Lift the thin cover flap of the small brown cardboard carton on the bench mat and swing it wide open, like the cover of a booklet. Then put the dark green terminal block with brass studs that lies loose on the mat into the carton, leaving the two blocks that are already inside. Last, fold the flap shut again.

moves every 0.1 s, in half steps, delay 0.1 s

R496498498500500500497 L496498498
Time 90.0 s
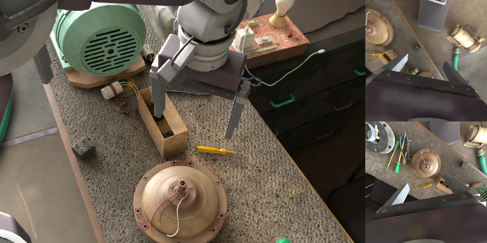C553 R511623339500600500405500532110e468533297 L429629370500600500405500532110e385537330

R492504515501496499500 L481498504
R486514540502490496493 L457498510
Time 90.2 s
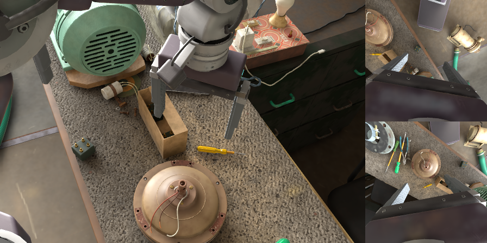C553 R511623339500600500405500532107e468533297 L429629370500600500405500532110e385537330

R479524569502484493500 L434498517
R473530588503480492495 L420498522
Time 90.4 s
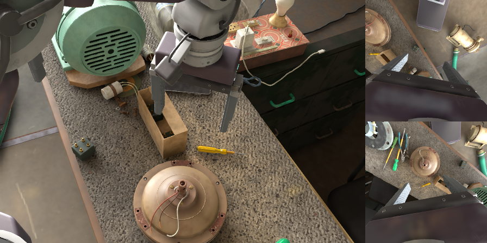C553 R510625344501600500404501528103e468534299 L424629371500600500405500532110e383536330

R471534598505478490500 L413500524
R472536602505476490496 L413500524
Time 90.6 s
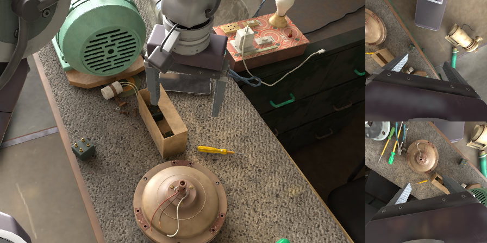C553 R507629354505600501402504520098e468537304 L416629374500600500405500532110e379534330

R472538602505476490500 L414498522
R471540601505474490494 L414498522
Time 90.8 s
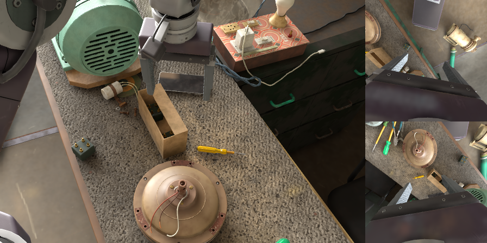C553 R505632362507600502401507514094e468540311 L409629376500600500405501532110e374533330

R472546594505472490500 L420498520
R477558587505470487493 L431498517
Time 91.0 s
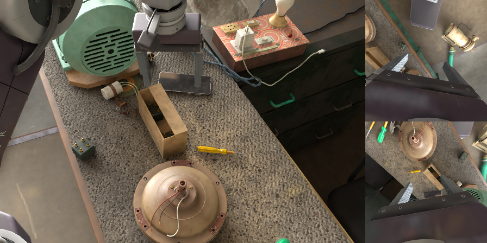C553 R501637375511599504401511503088e467545317 L398629379501600500405501532110e370532330

R483572573503466486500 L456498511
R488580552502464485494 L480498505
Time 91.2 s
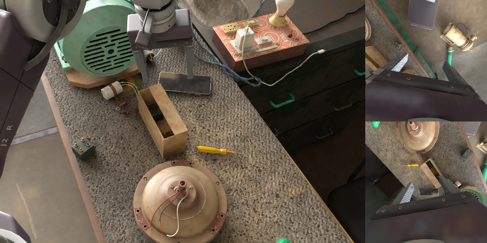C553 R499644384515599506401515492081e466551324 L392629380501600500405501532110e367531329

R494586535502464485500 L496498498
R498590524502466482496
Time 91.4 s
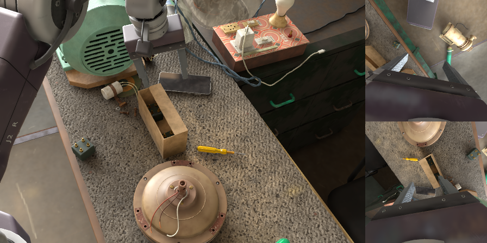C553 R498653389519598508404520479075e465557329 L390629381500600500405500532110e367531330

R498580515502470485500
R497564511500474489500
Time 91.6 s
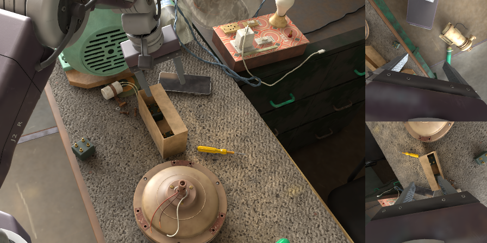C553 R498663391524597511409526468071e464561332 L391629381500600500405500532110e367531329

R498544507500482492500
R500526503500490494500 L499500499
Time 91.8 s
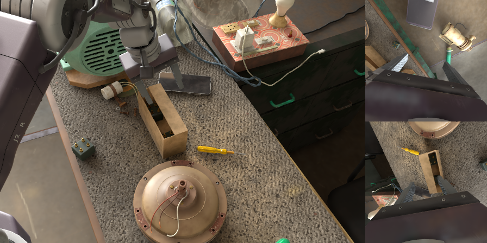C553 R498669393526596513413529460071e464565334 L391629381500600500405500532110e367531329

R500510500500496497500
hold
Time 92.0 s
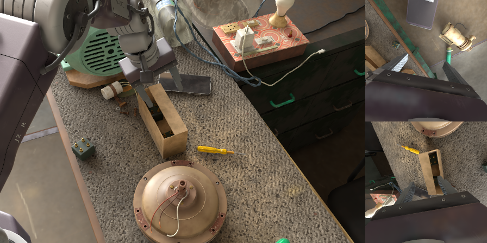C553 R498671393527595513414530458071e463567335 L391629381500600500405500532110e367531330

hold
hold
hold
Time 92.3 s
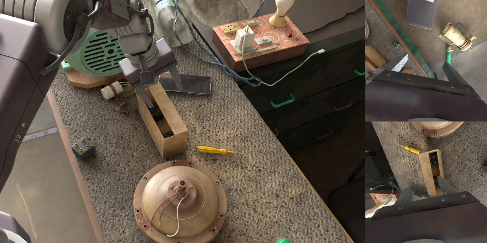C553 R498671393527595513415531458071e463567336 L391629381500600500405500532110e367531330

hold
R499498496 L497498497
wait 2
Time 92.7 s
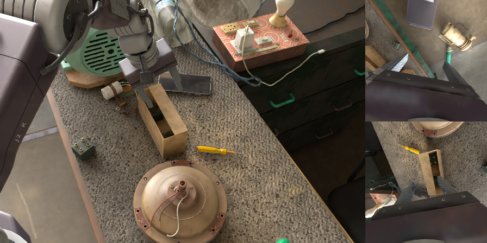C553 R498671393527595513415531458071e463567335 L390629381500600500405500532110e367531330

L500498497
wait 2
R503510500
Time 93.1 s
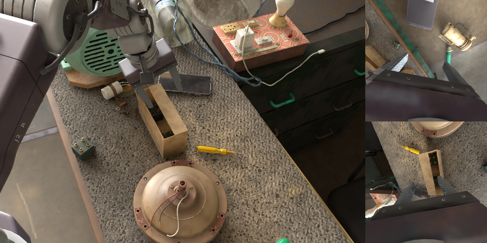C553 R498671393527595513415531458071e463567335 L390629381500600500405500532110e367531329

R508528503
R514544503 L499498499
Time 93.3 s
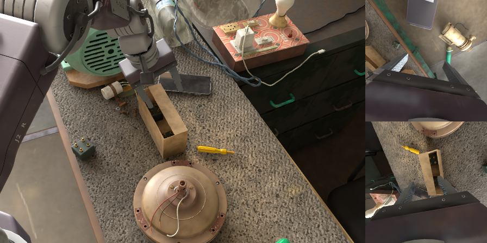C553 R498671393527595513415531458071e463568336 L390629381500600500405500532110e367531329

R517552506
R517552506
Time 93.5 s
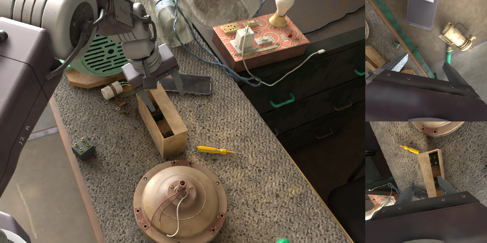C553 R499676394527595513415530458071e465572337 L390629381500600500405500532110e367531329

R514550506
R514532506
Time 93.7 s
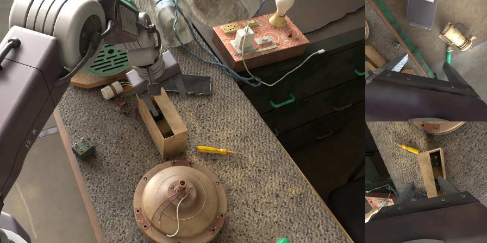C553 R501682394527595513415530458071e466577338 L390629381500600500405500532110e367531329

R514506506
R511482503
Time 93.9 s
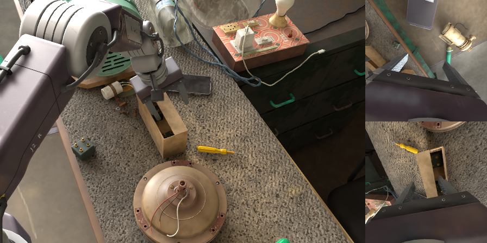C553 R503687395527595513415530458071e467582339 L390629381500600500405500532110e367531329

R507468502
R506462500
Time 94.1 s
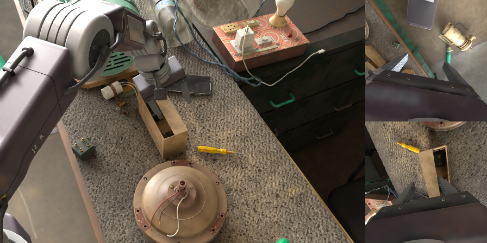C553 R504685396527595513415530458071e468581339 L390629381500600500405500532110e367531329

R508458503
R515462508
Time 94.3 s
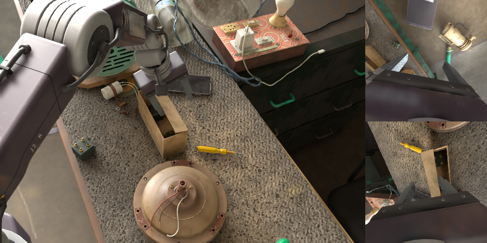C553 R505681396527595513415531458071e468579338 L390629381500600500405500532110e367531329

R524468511
R531480513
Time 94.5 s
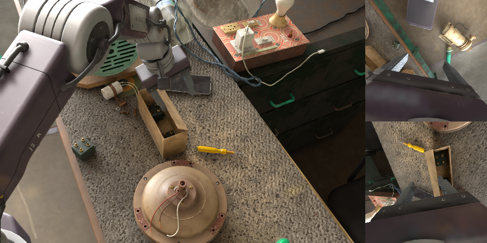C553 R506677397527595514415531458071e468578338 L390629381500600500405500532110e367531329

R533490515
R532502514
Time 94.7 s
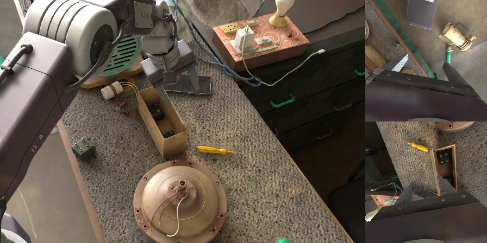C553 R509675399527595513415530458071e470579338 L390629381500600500405500532110e367531329

R526510511
R517508506
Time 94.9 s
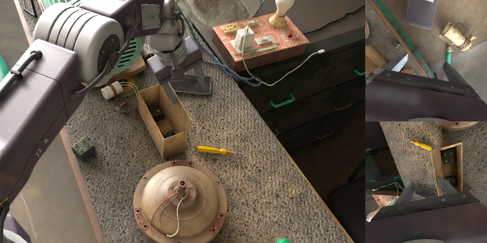C553 R512675400527595513415530458071e471583338 L390629381500600500405500532110e367531329

R507502502
hold
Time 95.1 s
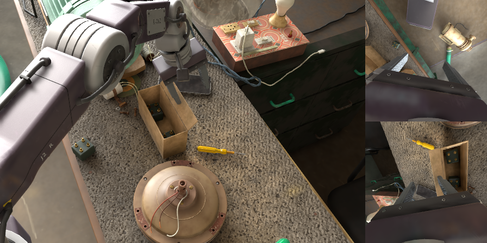C553 R515677401527595513414530458071e472587338 L391629381500600500405500532110e367531329

R499498499
hold
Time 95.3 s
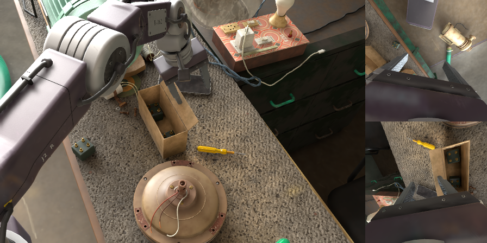C553 R515677401527595513415530458071e472587338 L390629381500600500405500532110e367531329

hold
R482478492499498501497
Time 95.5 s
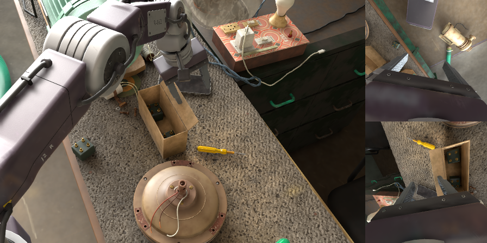C553 R515677401527595513415531458071e472588338 L390629381500600500405500532110e367531329

R462458483497496503500
R439446472496492504500
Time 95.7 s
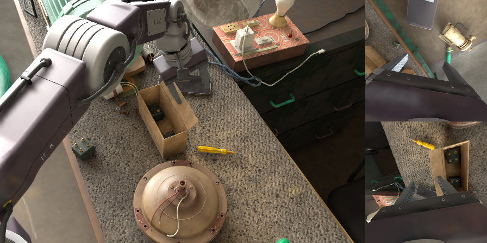C553 R514676401527595513415530457071e472585338 L391629381500600500405500532110e367531329

R421452464493490507493
R407472458490488510500
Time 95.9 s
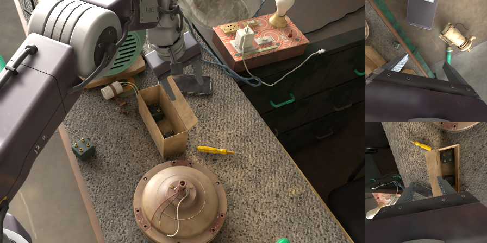C553 R509670399526596513416529455068e469576337 L391629381500600500405500532110e367531329

R398492455490486512496
R394502453490486512500
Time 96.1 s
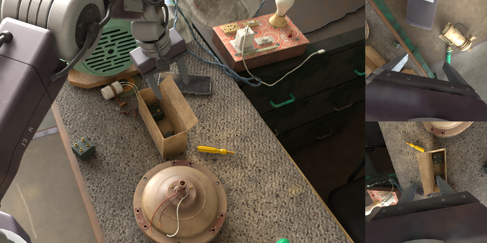C553 R499667395523597511417525450063e465568335 L390629381500600500405500532110e367531329

R394504453490486512497
R394504453490486512500
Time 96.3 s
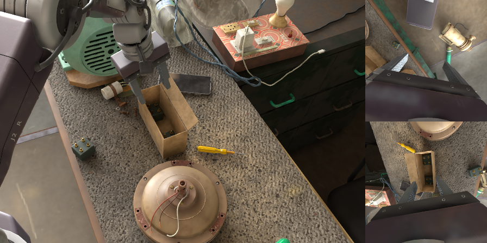C553 R489667390518598509419520445059e461563334 L390629381500600500405500532110e367531329

R393502452491486514497
R393502452491484514500
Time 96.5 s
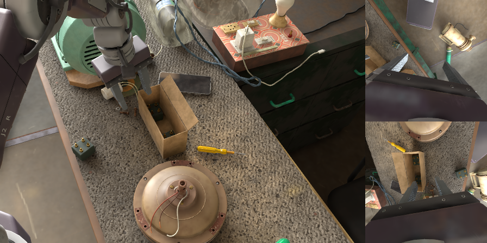C553 R478668386514599507421516441056e457559333 L390629381500600500405500532110e367531329

R393504455491484514496
R396512455491486514500
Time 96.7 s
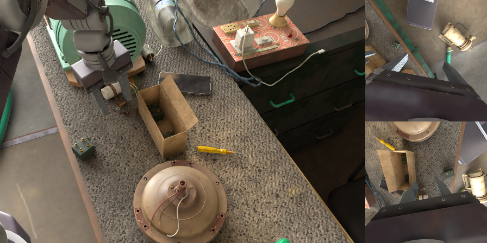C553 R467668381510599505424511436053e453556332 L390629381500600500405500532110e367531329

R404526458494486514500
R430554469494488511500
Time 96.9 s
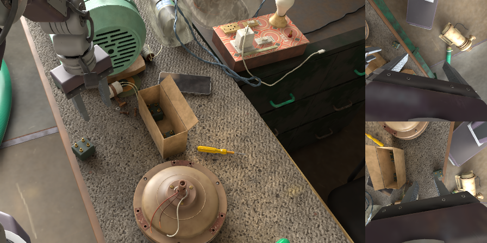C553 R456669377505600502427506432049e449555331 L390629381500600500405500532110e367531329

R460578483495490507500
R482578492498492504500
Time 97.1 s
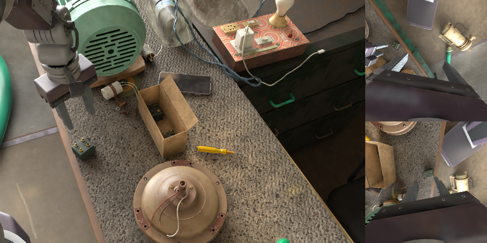C553 R448674373502600501430502428049e446556332 L390629381500600500405500532110e367531330

R494558497500496503497
R500534497501498501500
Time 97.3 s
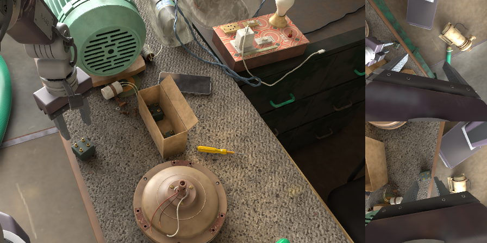C553 R446682373501600500432500426049e445562336 L390629381500600500405500532110e367531330

R500516497
R499506496
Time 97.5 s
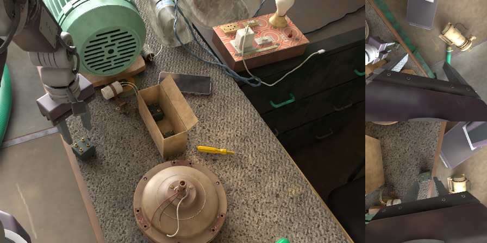C553 R446687373500600500433500426046e445565338 L390629381500600500405500532110e367531329

hold
hold
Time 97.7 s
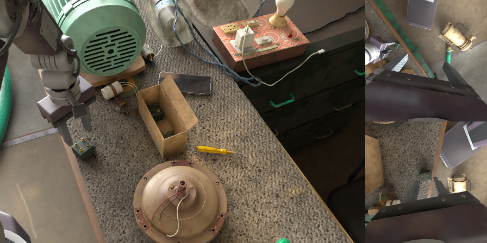C553 R446688372500600500433500426046e445566338 L390629381500600500405500532110e367531329

hold
hold
hold
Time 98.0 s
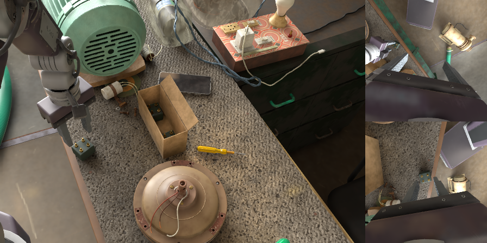C553 R446688372500600500433500426046e445566338 L390629381500600500405500532110e367531329

R500518500
R501540501
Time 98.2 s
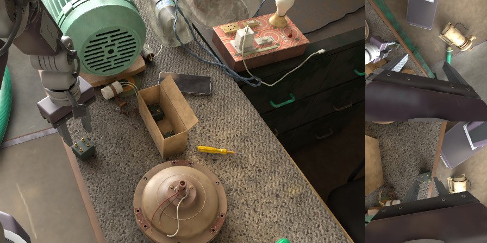C553 R446688372500600500433500426046e445566338 L390629381500600500405500532110e367531329

R501546499
R501538499
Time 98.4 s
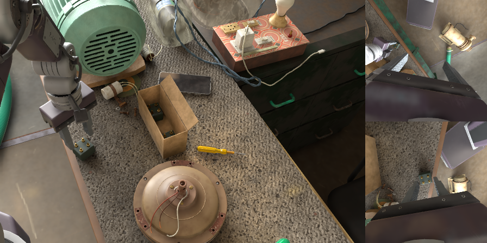C553 R446693373500600500433500426046e445569339 L390629381500600500405500532110e367531329

R500526500
R499514499
